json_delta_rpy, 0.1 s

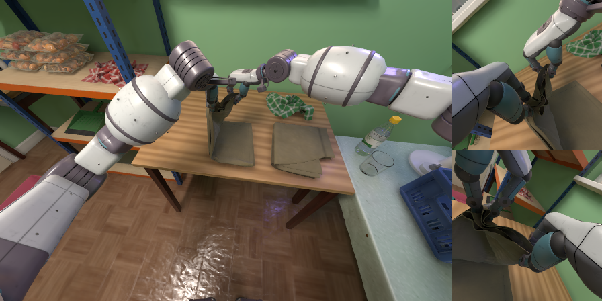R 845 -36 962, 19 20 -96, 58 77 27, 0, tips 25 44 155, 30 65 155, 11 62 155. L 750 53 996, 11 0 -99, -99 5 -11, 0, tips 21 -43 154, 31 -64 155, 5 -59 153. Base. Head 0 52. Camera 212 0 1385, 62 0 -78, 0 -100 0

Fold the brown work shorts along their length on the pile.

{"right": {"position": {"x": 3.1, "y": 4.4, "z": 2.2}, "rotation": {"roll": -1.4, "pitch": -1.0, "yaw": 2.3}}, "left": {"position": {"x": -0.2, "y": 1.0, "z": -0.1}}}
